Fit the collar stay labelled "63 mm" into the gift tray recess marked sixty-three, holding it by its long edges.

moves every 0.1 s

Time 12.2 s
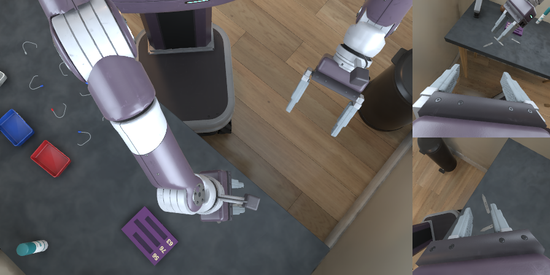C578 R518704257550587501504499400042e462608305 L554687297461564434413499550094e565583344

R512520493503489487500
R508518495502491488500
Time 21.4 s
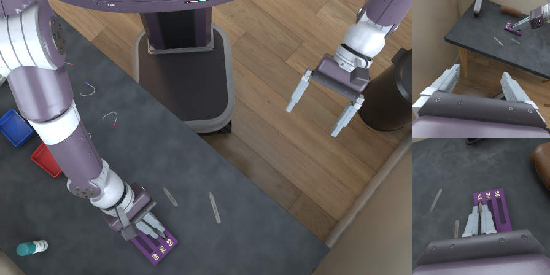C578 R471712240545577455428500430011e438613308 L553687297461564434414499550094e565583344

hold
hold
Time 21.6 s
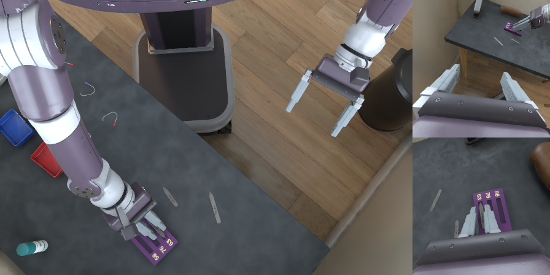C578 R471712240544577454428500431018e438613308 L553687297461564434414499550094e565583344

hold
R499495501
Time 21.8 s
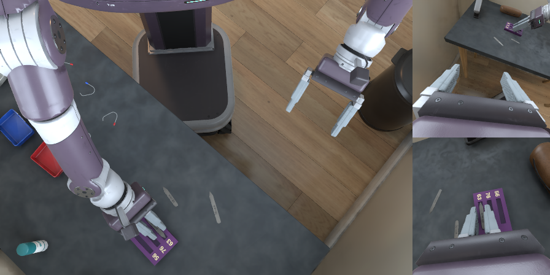C578 R471712240544577454428500431018e438613308 L553687297461564434414499550094e565583344

R498487502
R495476505499500500540
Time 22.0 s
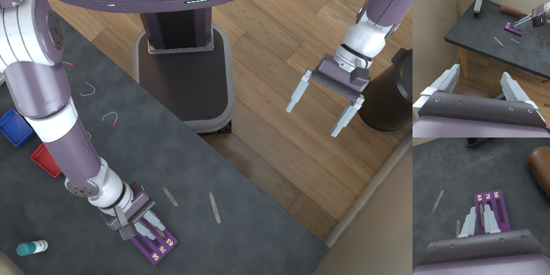C578 R471709240544577454428500431018e438610308 L553687297461564434414499550094e565583344

R491465510500500500540
R488459513500499500540
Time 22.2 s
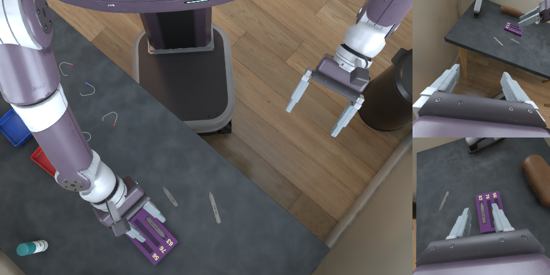C578 R468700242544577454428500431058e436604311 L553687297461564434414499550094e565583344

R486460515500499500523
R487469513
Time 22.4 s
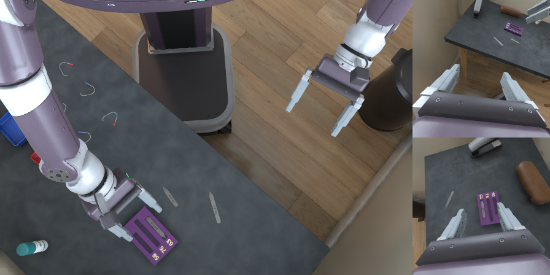C578 R466694245544577453428499430071e434595315 L553687298461564434414499550094e565583344

R491480509
R495490505
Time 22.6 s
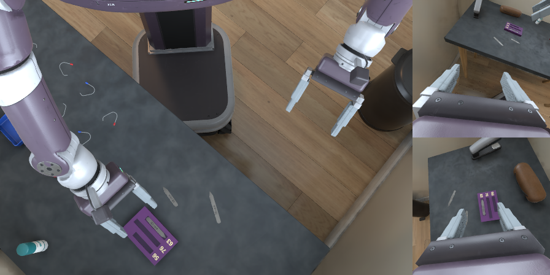C578 R464689247544577454428499430071e433591317 L553687298461564434414499550094e565583344

hold
hold
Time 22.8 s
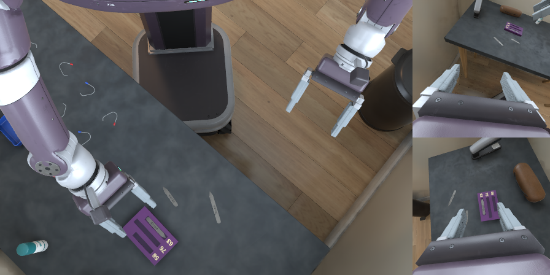C578 R464689247544577454428500430071e433590317 L553687297461564434414499550094e565583344

hold
hold
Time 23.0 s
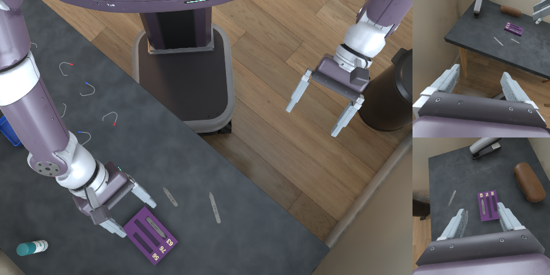C578 R464689247544577454428500430071e433590317 L553687297461564434414499550094e565583344

hold
hold
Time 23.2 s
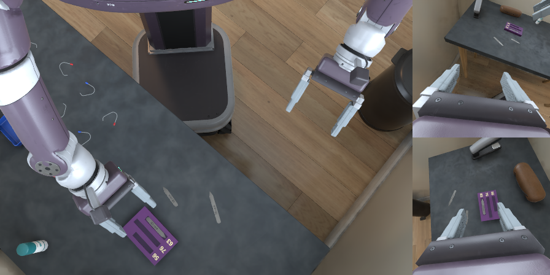C578 R464689247544577454428500430071e433590317 L553687297461564434414499550094e565583344

hold
hold
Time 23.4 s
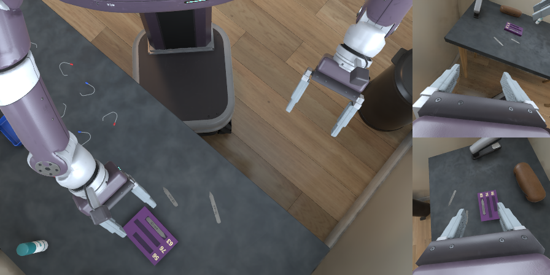C578 R464689247544577454428500430071e433590317 L553687297461564434414499550094e565583344

done
